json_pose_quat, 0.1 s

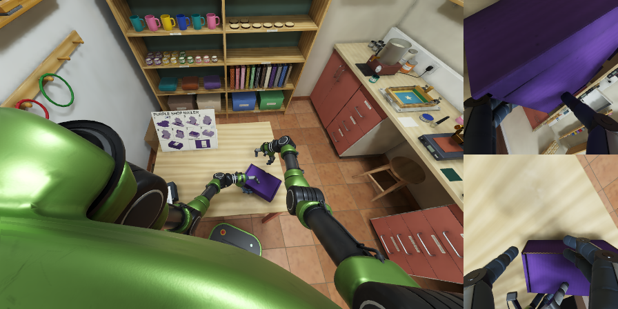R 618 23 927, -3 9 -100, -15 -99 -9, 70, tips 0 -44 145, 12 43 147, -12 43 146. L 439 18 858, 12 -74 -66, 72 -39 58, 59, tips 0 41 145, 12 -37 146, -12 -34 147. Base. Camera 95 26 1812, 46 19 -86, 38 -93 0
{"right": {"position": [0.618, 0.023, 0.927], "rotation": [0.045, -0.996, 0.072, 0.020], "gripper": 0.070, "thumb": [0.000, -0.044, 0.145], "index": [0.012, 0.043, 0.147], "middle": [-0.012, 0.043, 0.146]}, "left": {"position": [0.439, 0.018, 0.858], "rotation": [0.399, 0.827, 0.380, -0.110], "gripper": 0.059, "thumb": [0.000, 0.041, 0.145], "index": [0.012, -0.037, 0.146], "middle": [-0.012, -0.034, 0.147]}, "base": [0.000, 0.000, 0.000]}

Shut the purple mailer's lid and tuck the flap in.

{"right": {"position": [0.620, 0.023, 0.929], "rotation": [0.045, -0.996, 0.072, 0.021], "thumb": [0.000, -0.045, 0.145], "middle": [-0.012, 0.043, 0.147]}, "left": {"position": [0.440, 0.017, 0.851], "rotation": [0.394, 0.828, 0.382, -0.112], "gripper": 0.057, "thumb": [0.000, 0.039, 0.145], "index": [0.012, -0.036, 0.146], "middle": [-0.012, -0.035, 0.147]}}
